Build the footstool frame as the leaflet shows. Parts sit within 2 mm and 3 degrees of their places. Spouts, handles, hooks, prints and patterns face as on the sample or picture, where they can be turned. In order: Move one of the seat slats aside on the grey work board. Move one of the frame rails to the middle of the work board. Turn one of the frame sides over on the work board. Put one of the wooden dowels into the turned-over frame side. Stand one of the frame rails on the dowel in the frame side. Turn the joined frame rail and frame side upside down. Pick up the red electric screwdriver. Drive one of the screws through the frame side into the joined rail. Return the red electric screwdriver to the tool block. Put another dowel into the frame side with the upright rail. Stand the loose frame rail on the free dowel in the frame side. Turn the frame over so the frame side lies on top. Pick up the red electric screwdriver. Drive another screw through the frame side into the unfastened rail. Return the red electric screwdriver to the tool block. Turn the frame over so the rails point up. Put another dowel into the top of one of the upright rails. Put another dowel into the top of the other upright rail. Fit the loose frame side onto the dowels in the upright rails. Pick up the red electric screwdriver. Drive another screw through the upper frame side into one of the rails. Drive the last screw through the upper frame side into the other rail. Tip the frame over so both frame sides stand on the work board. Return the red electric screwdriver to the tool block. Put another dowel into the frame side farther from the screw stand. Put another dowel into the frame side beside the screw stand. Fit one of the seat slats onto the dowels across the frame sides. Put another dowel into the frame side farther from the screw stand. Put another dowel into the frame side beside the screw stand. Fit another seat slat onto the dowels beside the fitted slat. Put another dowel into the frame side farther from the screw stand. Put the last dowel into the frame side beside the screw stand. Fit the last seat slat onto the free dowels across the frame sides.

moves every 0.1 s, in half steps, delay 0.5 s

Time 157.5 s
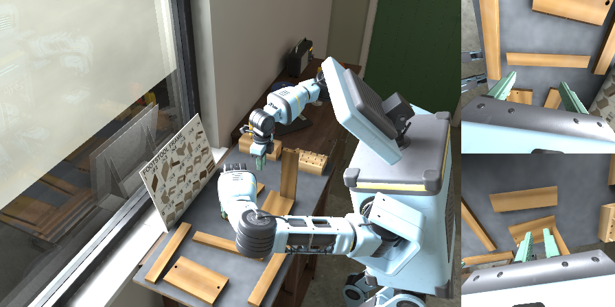C539 R519763558499600500545500589022e583699596 L495776498501600500415501553087e508704421

R579540569 L509538600
R580544566e585520541 L508540597e537536601
R579546563e583520534 L508540593e544536600
R578550562e583526530 L508540582e549540589
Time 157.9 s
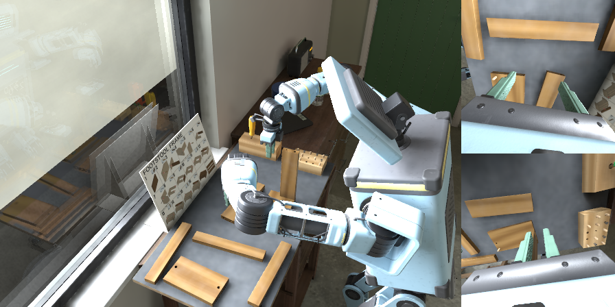C539 R531766578499600500544500590022e598700610 L497783519500600499415500553087e507708443

R573554558e577530523 L507538564
R560554548 L502528540
R546556535499500497500 L499524517
R525544522 L496514505
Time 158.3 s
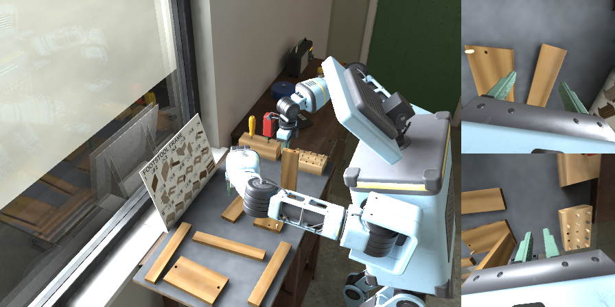C539 R548775593499600501544500590022e616705621 L499792541500600499415501553087e513717465

R509530508
R502514501
R502506501
hold
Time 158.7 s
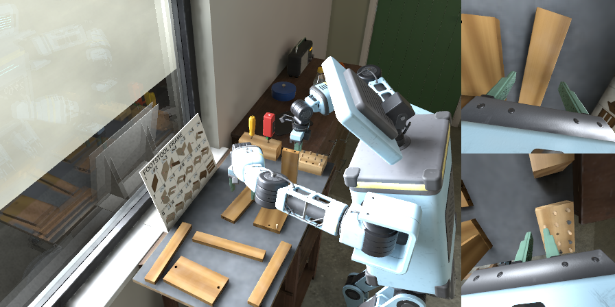C539 R562786605499600500544500590022e633711627 L501799553500600499415500553087e522725481

hold
L504512500501504498500
L507526499503506499500
L504536500
